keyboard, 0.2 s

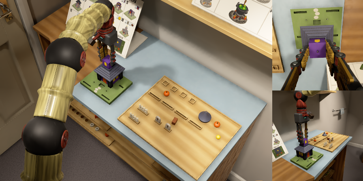R -129 1149 1054, 0 100 1, -76 -1 65, 39. Base. Camera 1305, 0 80 61, 100 0 0

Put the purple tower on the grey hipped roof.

> d1 f4 x5
